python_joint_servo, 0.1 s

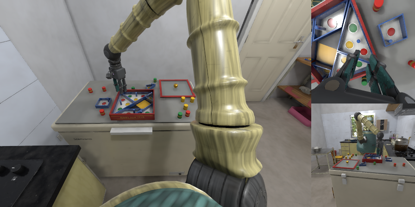R joints 148 24 9 101 -33 -53 -81, 744 -332 965, 0 -1 -100, 99 14 -1, 28. Torso joints 528. Base. Head -43 40. Camera 113 -58 1386, 57 -52 -64, -68 -74 0
arm.servo_j([2.584, 0.411, 0.165, 1.761, -0.567, -0.927, -1.418])
arm.gripper.move(0.028)
torso.move(0.528)
base.move(0.000, 0.000, 0.000)
head.move(-0.742, 0.696)

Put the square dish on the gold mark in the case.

arm.servo_j([2.513, 0.399, 0.275, 1.707, -0.607, -0.957, -1.589])
